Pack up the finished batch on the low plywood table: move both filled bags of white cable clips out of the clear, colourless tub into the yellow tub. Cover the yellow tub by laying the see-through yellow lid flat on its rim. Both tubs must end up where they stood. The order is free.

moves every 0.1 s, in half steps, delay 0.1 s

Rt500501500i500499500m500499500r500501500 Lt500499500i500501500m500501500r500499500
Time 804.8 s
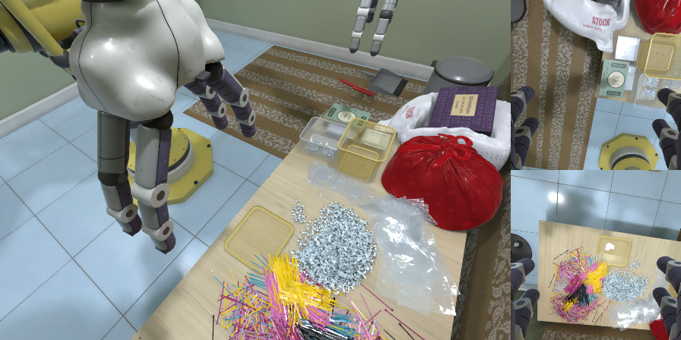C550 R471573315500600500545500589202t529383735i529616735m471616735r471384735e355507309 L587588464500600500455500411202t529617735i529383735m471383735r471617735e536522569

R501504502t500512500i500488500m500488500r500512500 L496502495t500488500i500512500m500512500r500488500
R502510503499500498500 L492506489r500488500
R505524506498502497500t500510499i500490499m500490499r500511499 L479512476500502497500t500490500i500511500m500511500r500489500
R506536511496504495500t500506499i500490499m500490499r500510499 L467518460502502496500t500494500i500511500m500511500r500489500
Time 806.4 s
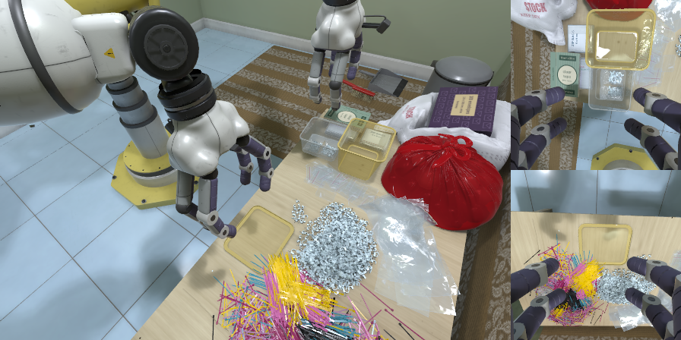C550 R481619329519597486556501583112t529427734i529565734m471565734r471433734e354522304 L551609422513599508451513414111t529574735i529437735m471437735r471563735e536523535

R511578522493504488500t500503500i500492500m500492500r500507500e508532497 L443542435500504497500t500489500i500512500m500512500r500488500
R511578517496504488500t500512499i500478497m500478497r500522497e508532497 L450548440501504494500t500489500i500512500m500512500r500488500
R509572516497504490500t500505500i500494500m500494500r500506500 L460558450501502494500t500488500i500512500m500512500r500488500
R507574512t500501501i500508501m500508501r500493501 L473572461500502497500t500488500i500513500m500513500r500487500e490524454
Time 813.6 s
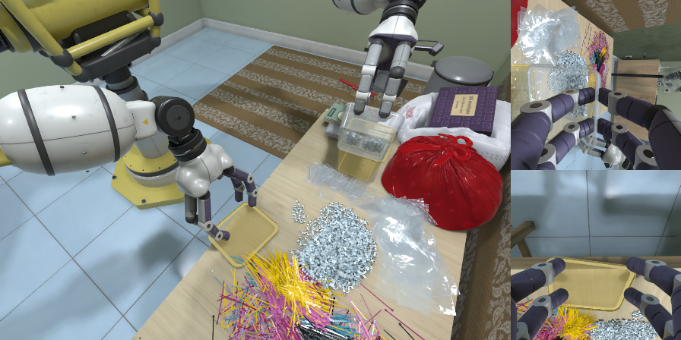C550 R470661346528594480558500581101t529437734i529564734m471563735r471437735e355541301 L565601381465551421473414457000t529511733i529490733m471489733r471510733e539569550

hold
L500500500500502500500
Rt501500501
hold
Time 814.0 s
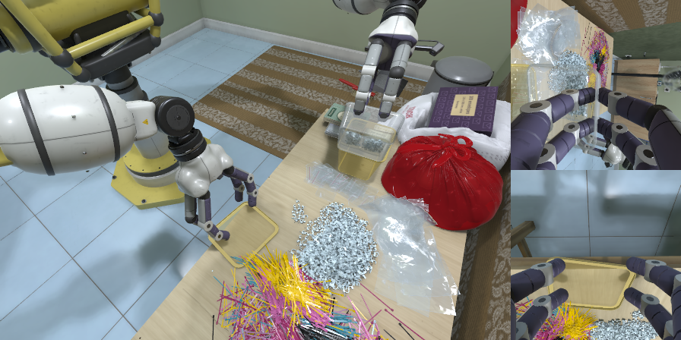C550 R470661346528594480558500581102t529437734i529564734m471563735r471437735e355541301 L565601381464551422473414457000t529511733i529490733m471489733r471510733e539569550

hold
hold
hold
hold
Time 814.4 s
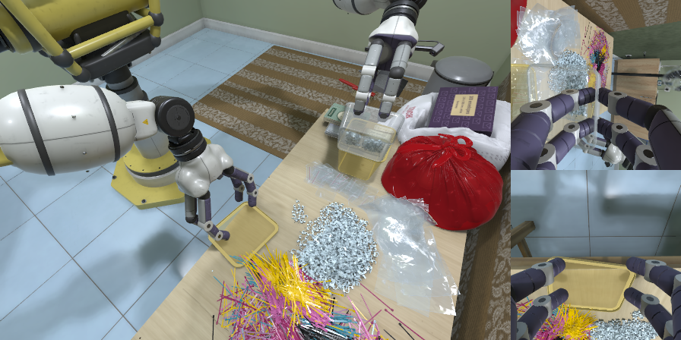C550 R470661346528594480558500581102t530437735i529564734m471563735r471437735e355541301 L565601381464551422473414457000t529511733i529490733m471489733r471510733e539569550

hold
hold
hold
hold
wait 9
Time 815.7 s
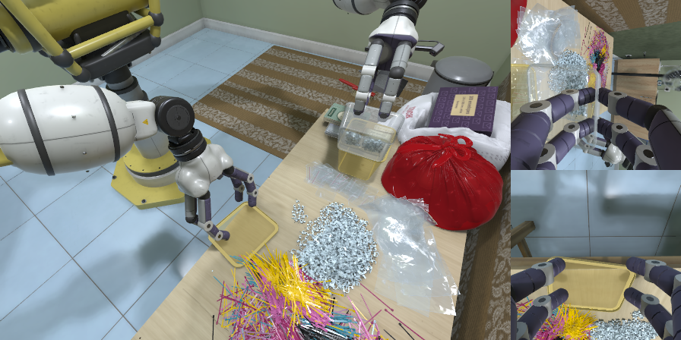C550 R470661346528594480558500581102t530437735i529564734m471563735r471437735e355541301 L565601381464551422473414457000t529511733i529490733m471489733r471510733e539569550

hold
hold
hold
Rt499500499
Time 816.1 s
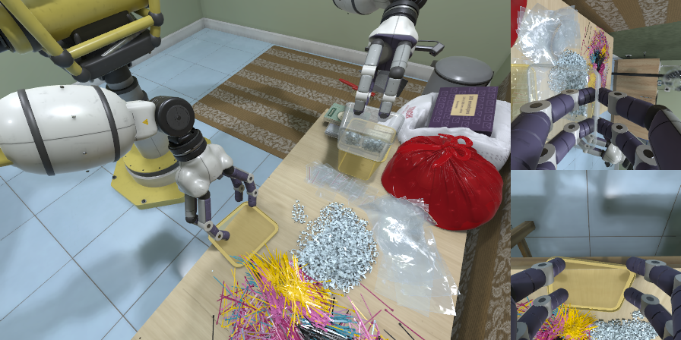C550 R470661346528594480558500581102t530437735i529564734m471563735r471437735e355541301 L565601381464551422473414457000t529511733i529490733m471489733r471510733e539569550

hold
hold
Li500537479m500539477r500463479
hold
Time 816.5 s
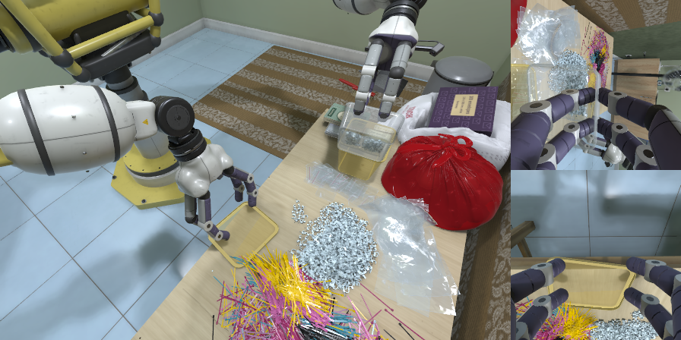C550 R470661346528594480558500581101t529437734i529564734m471563735r471437735e355541301 L565601381464551422473414457000t529511733i529490733m471489733r471510733e539569550

Rt501500501
hold
hold
hold
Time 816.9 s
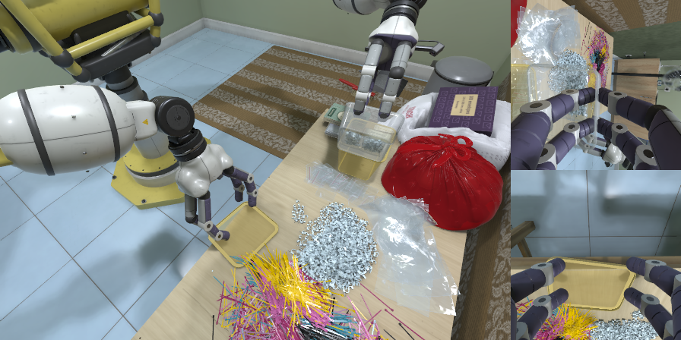C550 R470661346528594480558500581102t529437735i529564734m471563735r471437735e355541301 L565601381464551422473414457000t529511733i529490733m471489733r471510733e539569550

hold
hold
hold
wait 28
Rt499500499
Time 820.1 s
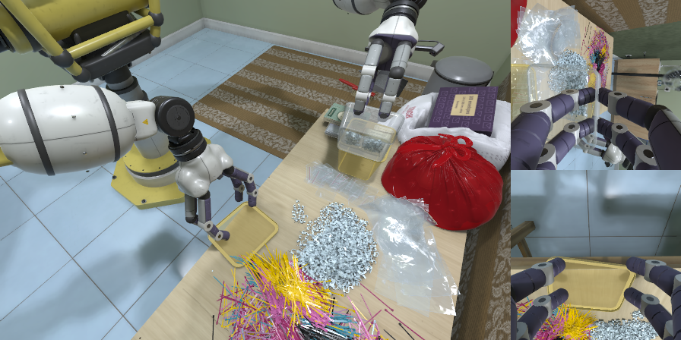C550 R470661346528594480558500581101t530437735i529564734m471563735r471437735e355541301 L565601381464551422473414457000t529511733i529490733m471489733r471510733e539569550

hold
hold
hold
Rt501500501
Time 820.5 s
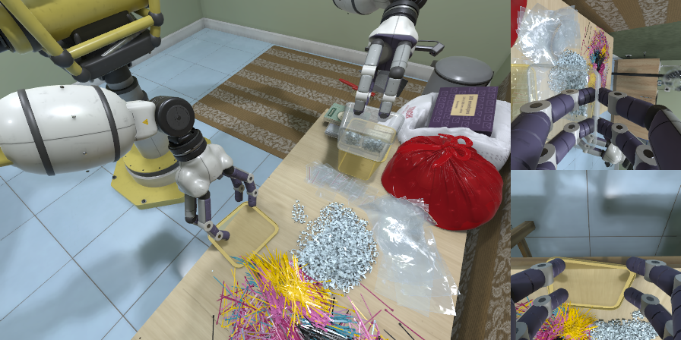C550 R470662346528594480558500581101t529437734i529564734m471563735r471437735e355541301 L565601381464551422473414457000t529511733i529490733m471489733r471510733e539569550

hold
hold
hold
hold
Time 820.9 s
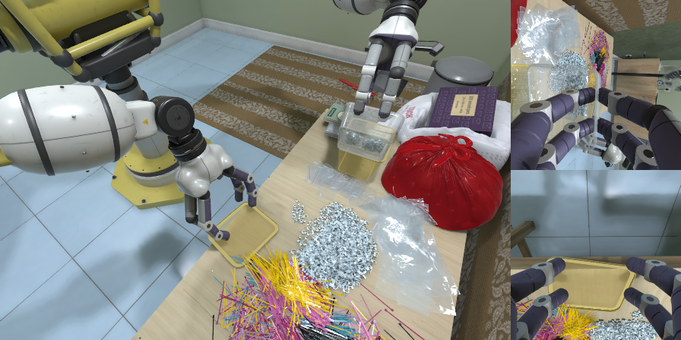C550 R470661346528594480558500581101t530437735i529564734m471563735r471437735e354541301 L565601381464551422473414457000t529511733i529490733m471489733r471510733e539569550

R502490499t500505500i500495500m500495500r500505500 L502502503497500502500
R505482496 L506504508494500505500
R513482488t500505500i500495500m500495500r500505500 L509510516487500510500
R522490476498502501500i500496499m500496499r500504499 L511514522481500512500
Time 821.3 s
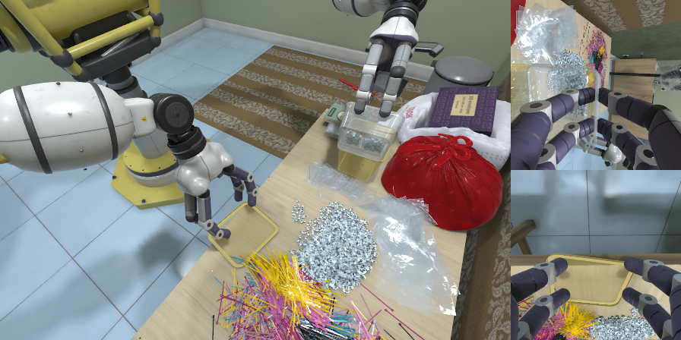C550 R470659345528594480558500581093t530441735i529560735m471559735r471441735e354541301 L566601382463547420475412460000t529511733i529490733m471489733r471510733e539571551

R528500471t500510498i500485498m500485498r500515498 L515518523478500514500m500540476
R527504472498500501500t500504499i500494499m500494499r500506499 L518518527477500515500
R515510483t500498500i500502501m500503501r500497501 L516514528474500515500
R505514494t500495501 L517512529474500515500
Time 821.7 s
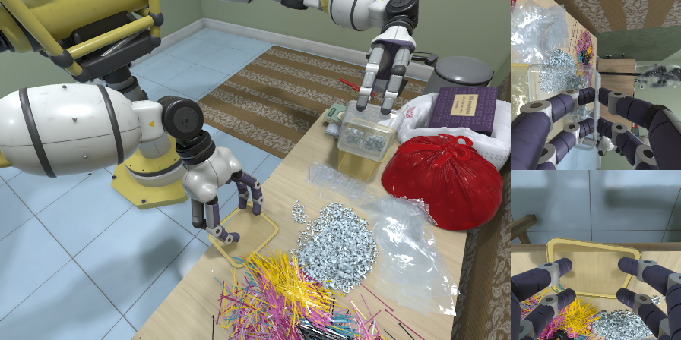C550 R476659339526594479559501581077t530448734i529550733m471550733r471450734e356541301 L569604387459530414484405474000t529511733i529490733m471490733r471510733e537582556

R500514500i500505501 L516508528475500517500
R497512502r500498500 L518508527475500517500
R490506507e500496500 L518510527475500517500
R486506511 L518512527475500517500
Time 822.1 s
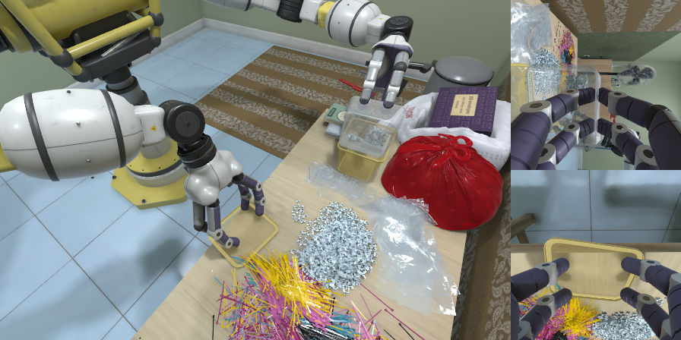C550 R476661339527594479559501581086t530444734i529555734m471556735r471443735e356543301 L573605393457510410495400492000t529511733i529490733m471490733r471510733e533595559

R481506515i500502501 L515512526474500515500
R479504516 L517512525472500516500
R478504514 L515516523473500518500e477546477
R478504514i500502500 L514518522475500517500
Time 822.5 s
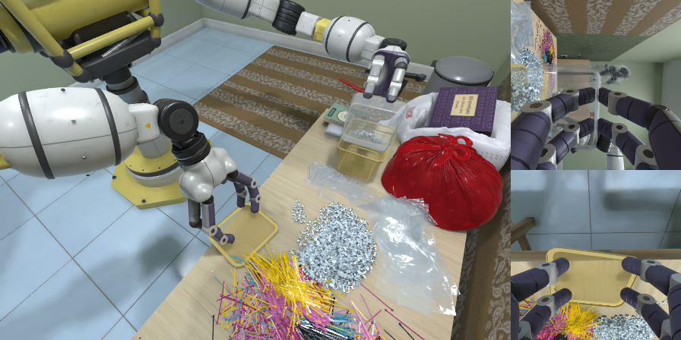C550 R472661342528594479559500581087t530443734i529556735m471556735r471443735e355542301 L577606399457488410506401510000t529511733i529490733m471490733r471510733e528606557

R479502516 L513516523475500514500
R479502516i500501500 L509516518478502514500
R479502516 L507512512483502511500
R481500515 L502508506489500506500
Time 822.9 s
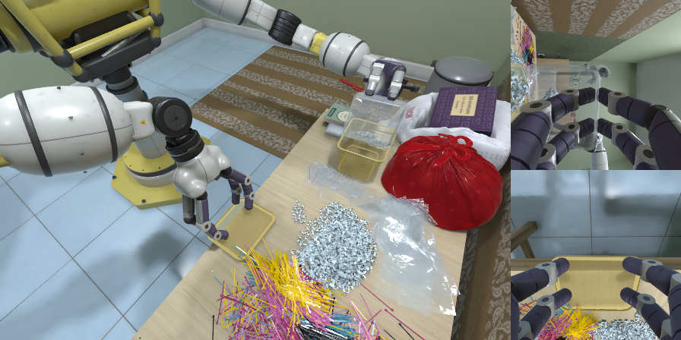C550 R467662345527594479559501581089t530443734i529558735m471556735r471443735e353542300 L580609404459470414516405526000t529511733i529490733m471490733r471510733e524614552

R482500513 L501502502495500504500
R486500511
R490502507i500499500
R497500502
